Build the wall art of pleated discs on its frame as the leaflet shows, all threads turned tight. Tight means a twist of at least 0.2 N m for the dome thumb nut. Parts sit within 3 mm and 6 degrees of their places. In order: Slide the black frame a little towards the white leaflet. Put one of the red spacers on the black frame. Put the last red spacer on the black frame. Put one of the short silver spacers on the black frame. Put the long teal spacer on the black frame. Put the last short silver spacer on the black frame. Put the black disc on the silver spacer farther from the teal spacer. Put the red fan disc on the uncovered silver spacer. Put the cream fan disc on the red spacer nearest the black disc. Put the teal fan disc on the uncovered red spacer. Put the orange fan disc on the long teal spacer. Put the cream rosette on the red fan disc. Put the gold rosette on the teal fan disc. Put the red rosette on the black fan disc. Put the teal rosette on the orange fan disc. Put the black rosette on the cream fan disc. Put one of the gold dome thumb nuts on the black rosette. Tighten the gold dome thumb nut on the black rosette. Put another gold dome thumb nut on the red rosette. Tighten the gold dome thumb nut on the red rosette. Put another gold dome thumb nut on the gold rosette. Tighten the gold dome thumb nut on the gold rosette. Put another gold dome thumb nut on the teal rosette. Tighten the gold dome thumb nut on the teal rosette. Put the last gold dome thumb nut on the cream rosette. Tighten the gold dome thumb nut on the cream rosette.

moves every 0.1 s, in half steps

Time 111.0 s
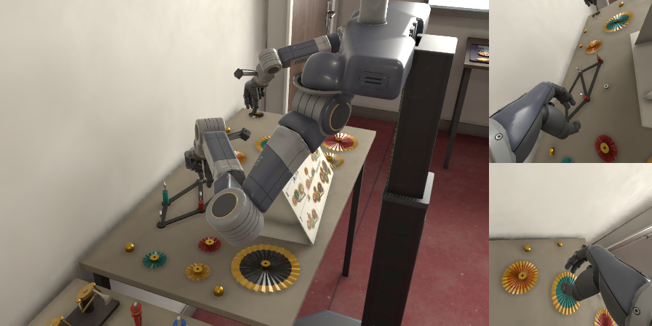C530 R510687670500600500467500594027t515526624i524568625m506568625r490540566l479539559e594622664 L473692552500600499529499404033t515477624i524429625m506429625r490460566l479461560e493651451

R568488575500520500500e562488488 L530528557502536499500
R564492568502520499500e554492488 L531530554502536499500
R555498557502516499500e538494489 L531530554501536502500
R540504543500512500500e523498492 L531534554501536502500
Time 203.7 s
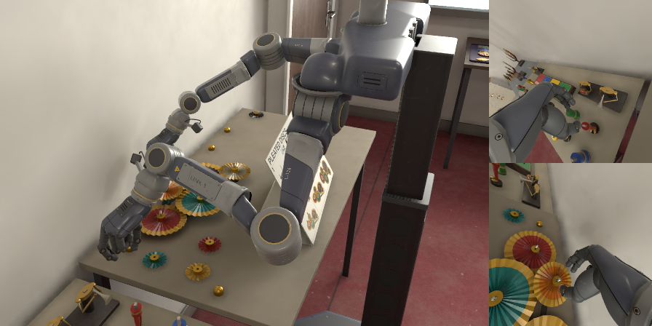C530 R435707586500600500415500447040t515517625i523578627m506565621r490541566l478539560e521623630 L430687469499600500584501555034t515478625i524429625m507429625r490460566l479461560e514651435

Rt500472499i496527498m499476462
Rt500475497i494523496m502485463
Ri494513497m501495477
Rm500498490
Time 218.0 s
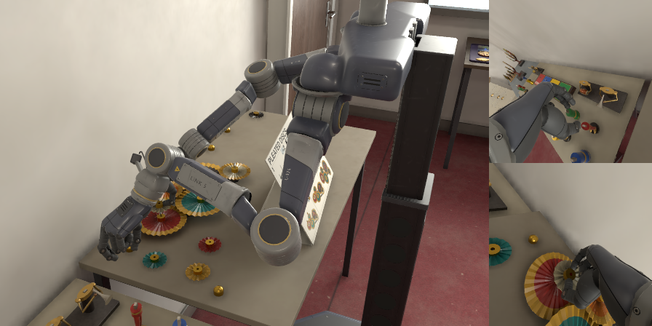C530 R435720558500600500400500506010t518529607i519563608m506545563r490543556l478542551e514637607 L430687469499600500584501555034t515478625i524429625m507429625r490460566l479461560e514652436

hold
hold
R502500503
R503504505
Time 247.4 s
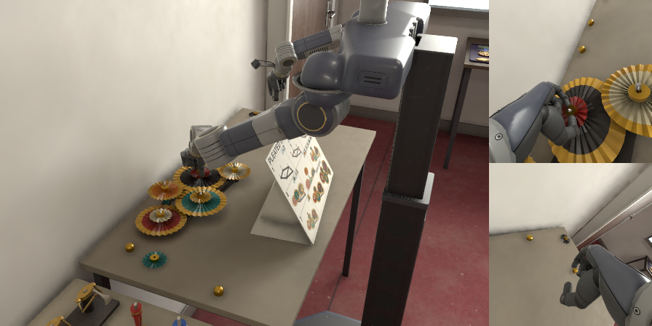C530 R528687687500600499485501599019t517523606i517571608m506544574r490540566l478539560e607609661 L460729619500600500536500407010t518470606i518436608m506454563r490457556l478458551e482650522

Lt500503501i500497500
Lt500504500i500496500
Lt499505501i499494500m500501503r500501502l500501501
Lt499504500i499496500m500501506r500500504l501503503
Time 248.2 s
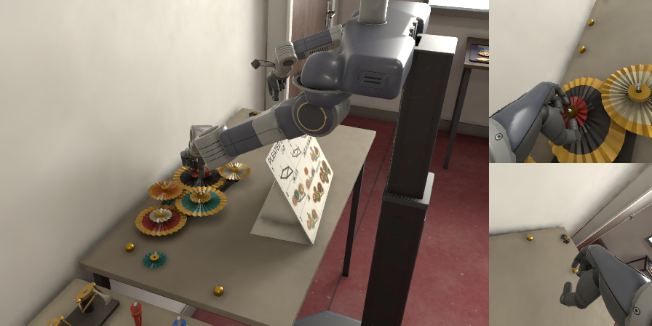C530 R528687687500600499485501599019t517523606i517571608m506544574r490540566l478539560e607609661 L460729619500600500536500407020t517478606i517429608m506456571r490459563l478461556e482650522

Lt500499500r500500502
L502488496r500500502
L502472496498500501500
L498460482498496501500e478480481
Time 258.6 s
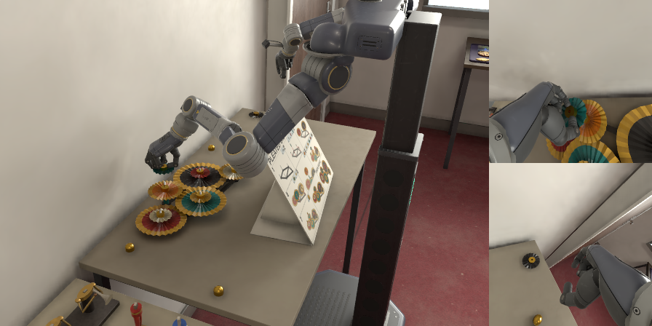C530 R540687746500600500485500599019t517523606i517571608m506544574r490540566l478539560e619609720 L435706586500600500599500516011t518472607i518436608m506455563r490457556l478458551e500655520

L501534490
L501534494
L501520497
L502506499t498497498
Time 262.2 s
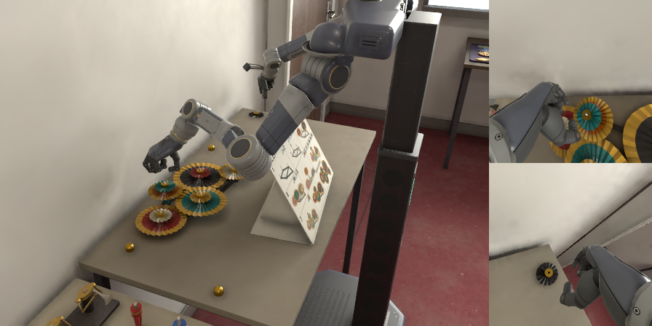C530 R521715757501600500485501599019t517523606i517571608m506544574r490540566l478539560e595628722 L436703581500600500598500519020t516477607i517429608m506456569r490460561l478460555e503655517

R471542514 L510430417500482500500m500501505r500500502l501501504
R479528509 L512440406502482499500r500500502e526480452
R489512505 L513452400499480498500r500500502e532482450
R498502501 L514460397499478498500r500500502l500500501e537486454
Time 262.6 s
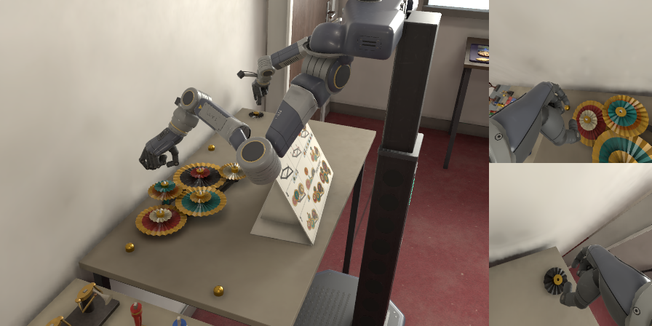C530 R515723759501600500485500599019t517523606i517571608m506544574r490540566l478539560e588633720 L438690561500600500594500533019t516477607i517429608m506457574r490460563l479461559e509651506

L514468395500478500500r500500502e543490457
L513476393500478500500r500500502e547492459
L513486400500480500500e546494468
L511494411500482500500e540498476
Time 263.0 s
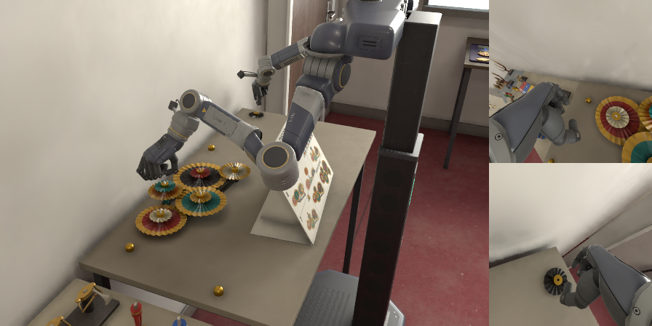C530 R516722759500600500485500599019t517523606i517571608m506544574r490540566l478539560e588633720 L441685538500600500588500548019t516477607i517429608m506457574r490460566l479461559e520650496

L509506434500486500500e531502485
L506514458499490498500
L504510481
hold
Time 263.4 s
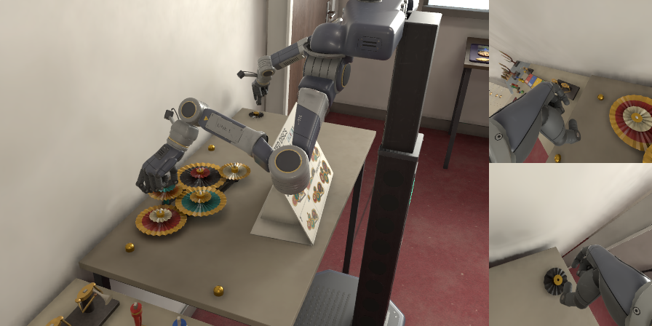C530 R516722759500600500485500599019t517523606i517571608m506544574r490540566l478539560e588633720 L442686528501600500584499555019t516477607i517429608m506457574r490460566l479461559e525650494

L502500499
hold
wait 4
R503498501
hold
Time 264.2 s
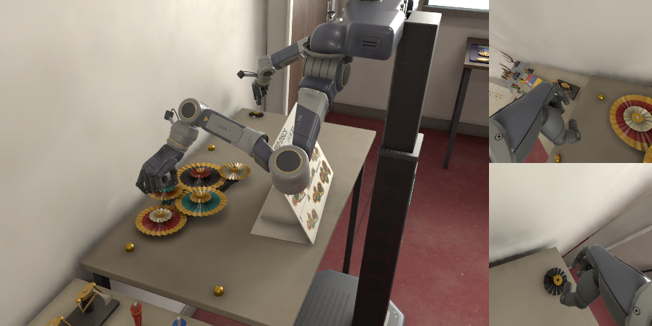C530 R516722760500600500485500599019t517523606i517571608m506544574r490540566l478539560e588633720 L442687528501600500584500555019t516477607i517429608m506457574r490460566l479461559e525650494

hold
hold
R502512499
R502528499
R501544497
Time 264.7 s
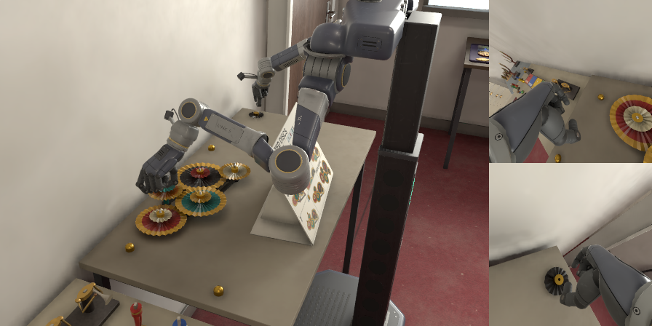C530 R516725760500600500485500599019t517523606i517571608m506544574r490540566l478539560e588635719 L442687528501600500584500555019t516477607i517429608m506457574r490460566l479461559e525650494

R501554497e478530485
R501546497499500503500e481522489
R502532499e485520491
R502522499
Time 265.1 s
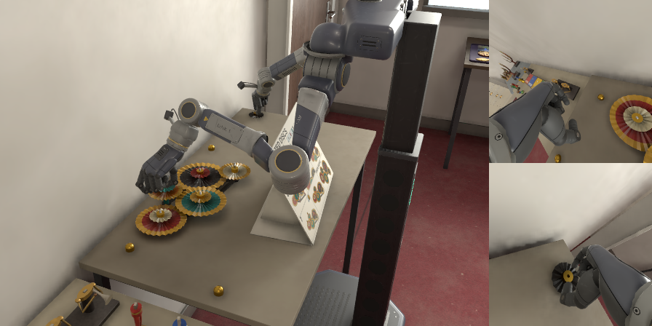C530 R515736759499600500485500599019t517523606i517571608m506544574r490540566l478539560e584641717 L442687528501600500584500555019t516477607i517429608m506457574r490460566l479461559e525650494

R502514499
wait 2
R503500501
hold
Rt501504500i501496500
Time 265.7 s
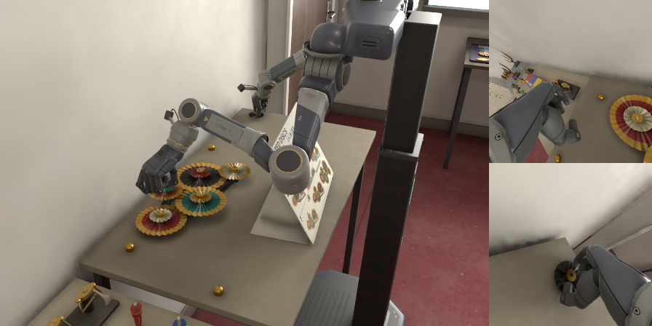C530 R515737759499600500485500599019t517523606i517570607m506544574r490540566l478539560e584642716 L442687528501600500584500555019t516477607i517429608m506457574r490460566l479461559e525650494

R502500499t501505500i501495500
hold
Ri500495500
Rt499497500i500496501
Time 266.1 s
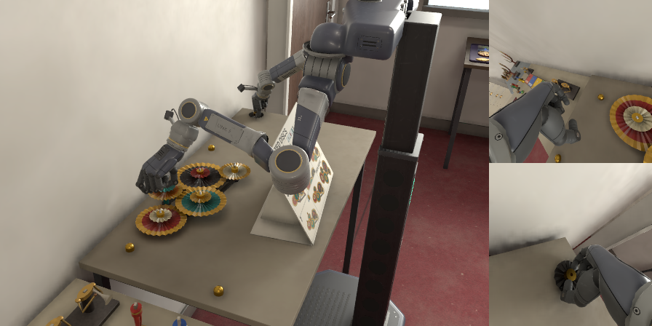C530 R515738759499600500485500599012t518527606i518565607m506544574r490540566l478539560e584642716 L442687528501600500584500555019t516477607i517429608m506457574r490460566l479461559e525650494

Ri500495500
Rt500500499i500499499
Rt500505499i500498498m500500498r500500498l501500498
Rt501507498i501497498m500500497r500500497
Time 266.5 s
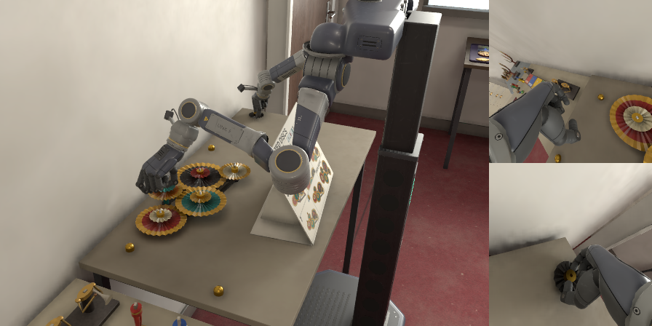C530 R515738759499600500485500599013t517525606i518562607m506544574r490540566l478539560e584642716 L442687528501600500584500555019t516477607i517429608m506457574r490460566l479461559e525650494

Rm500500497l501500497
Rt501506498i501494498m500500497r500500497
Ri501493498m500500497r500500497l501500497
Rm500500497
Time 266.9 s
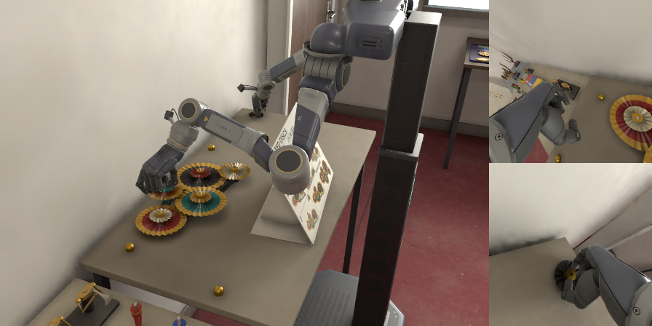C530 R515738759499600500485500599010t517529606i518563607m506544570r490540562l479539556e584642716 L442687528501600500584500555019t516477607i517429608m506457574r490460566l479461559e525650494

R502496499m500500497r500500497l500500498
R501482494502498499500t500504498i501493497m500500497l500500498
R500468488502496499500
R496466462500486500500m500500497r499501498l500501498
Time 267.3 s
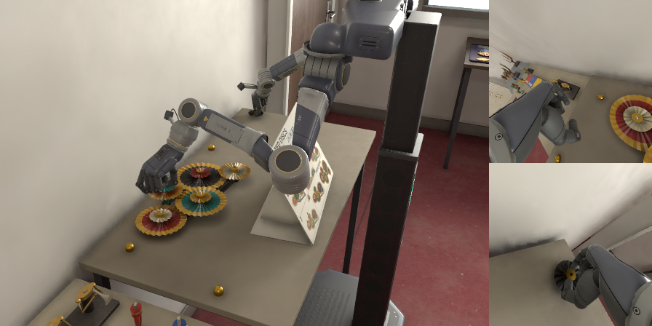C530 R515734758500600501484499599010t517529607i518563608m506544566r491540559l479539553e585640717 L442687528501600500584500555019t516477607i517429608m506457574r490460566l479461559e525650494

R489468433500476500500e518476512
R487472411500470500500e512476511
R484476400499466498500m500501499r500501499l500501499
R483478398499464498500
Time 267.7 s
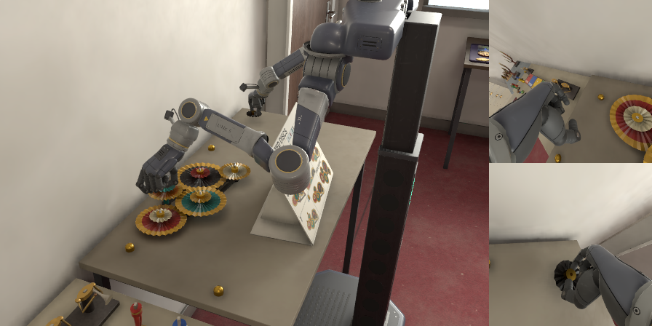C530 R513729743500600501466499594010t517529607i518563608m506544564r490541557l479540552e590636720 L442687528501600500584500555019t516477607i517429608m506457574r490460566l479461559e525650494

R483478398500464500500e502490503
R485482397500464500500r500501499l500501499e492490503
R482484397498464501500e487492502
R482484397498464501500e481494500
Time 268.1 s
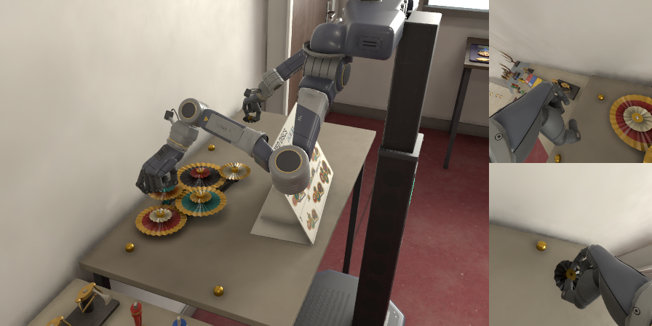C530 R508724718500600501439499579010t517529607i518563608m506545563r490542556l478542551e589634720 L442687528501600500584500555019t516477607i517429608m506457574r490460566l479461559e525650494

R482482397499464498500e476496499
R482484397499464498500e469498497
R483484398500464500500e465498494
R485486397500464500500e460500493
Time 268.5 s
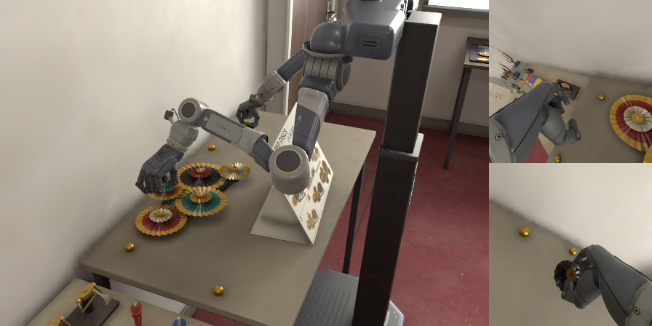C530 R504721695500600501419500559010t517529607i518563608m506545563r490542556l478542551e583633719 L442687528501600500584500555019t516477607i517429608m506457574r490460566l479461559e525650494

R485488397498464501500e456500491
R483486398498464501500e451500487
R482486397500464500500e446502483
R484488396500464500500e444504480
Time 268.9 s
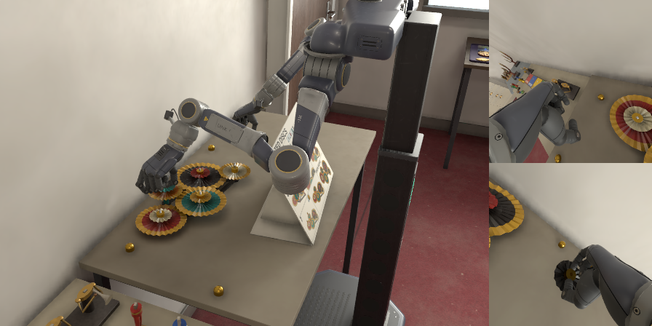C530 R500718672500600501406500535010t517529607i518563608m506545563r490542556l478542551e572633717 L442687528501600500584500555019t516477607i517429608m506457574r490460566l479461559e525650494

R485488397498464501500e441500476
R483488398498464501500e438498471
R483490398500464500500e435498466
R483492398500464500500e433498460
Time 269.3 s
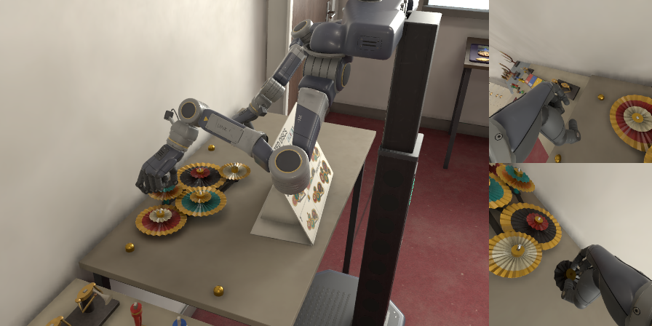C530 R496716649500600501400500507010t517529607i518563608m506545563r490542556l478542551e558633710 L442687528501600500584500555019t516477607i517429608m506457574r490460566l479461559e525650494

R484492400498464501500e438500457
R484494407498468501500e444498458
R488498420500472500500e450498456
R493502438500478500500e462500465
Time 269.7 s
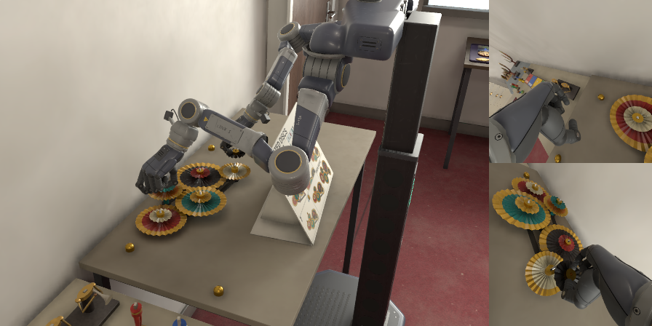C530 R492715631500600501401500485010t517529607i518563608m506545563r490542556l478542551e545633701 L442687528501600500584499555019t516477607i517429608m506457574r490460566l479461559e525650494

R496506457498484501500e476502475
R498506479
hold
hold
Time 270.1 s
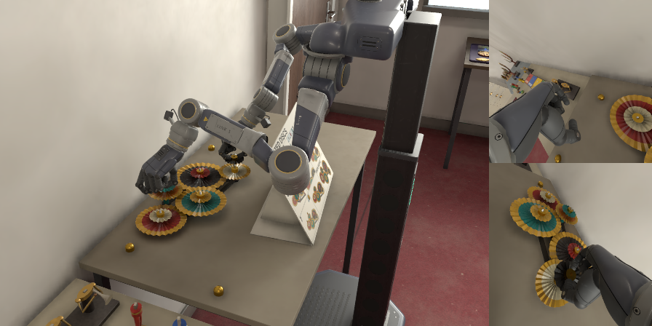C530 R491716622500600501403500475010t517529607i518563608m506545563r490542556l478542551e542634697 L442687528501600500584499555019t516477607i517429608m506457574r490460566l479461559e525650494

hold
hold
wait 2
R504498502
hold
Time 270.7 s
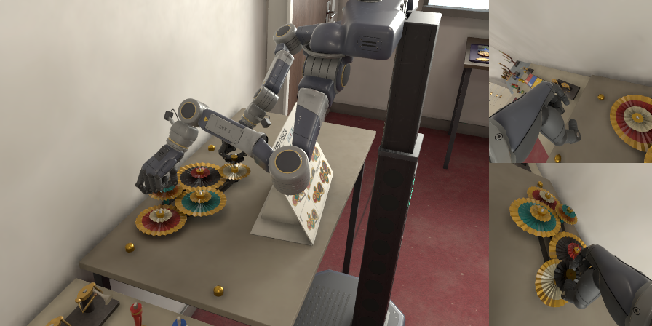C530 R491716623500600500403500476010t517529607i518563608m506545563r490542556l478542551e542634697 L442687528501600500584499555019t516477607i517429608m506457574r490460566l479461559e525650494

hold
hold
R501502502
R502506503499500498500
R504510502
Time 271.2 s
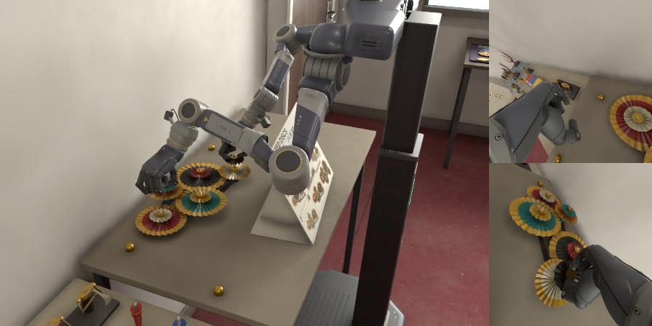C530 R491717623500600500403500476010t517529607i518563608m506545563r490542556l478542551e542634697 L442687528501600500584499555019t516477607i517429608m506457574r490460566l479461559e525650494

R503510501
R503508501
R503506501
R503506501
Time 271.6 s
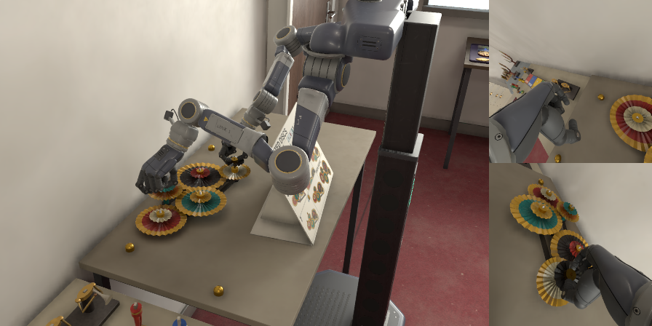C530 R491719623501600500403501476010t517529607i518563608m506545563r490542556l478542551e543635697 L442687528501600500584499555019t516477607i517429608m506457574r490460566l479461559e525650494

R503506501
R503506501
R503506501
R503508501
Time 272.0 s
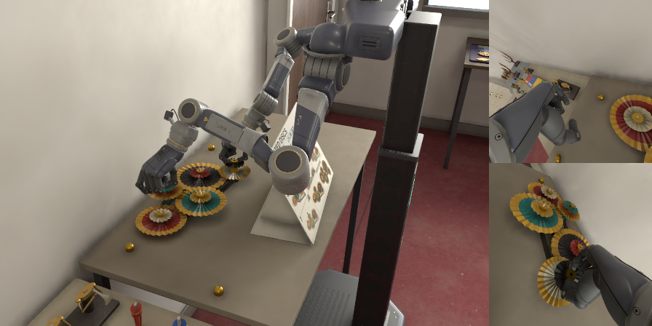C530 R491721623501600500403501476010t517529607i518563608m506545563r490542556l478542551e543637697 L442687528501600500584499555019t516477607i517429608m506457574r490460566l479461559e525650494

R503510501
R503510501
R501510502
R501510502
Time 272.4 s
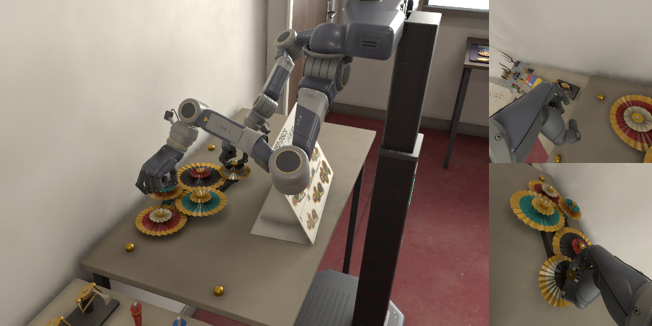C530 R491723623501600500403501476010t517529607i518563608m506545563r490542556l478542551e543638696 L442687528501600500584499555019t516477607i517429608m506457574r490460566l479461559e525650494

R503510501
R503506501
R503502501t499504497r500501500
hold
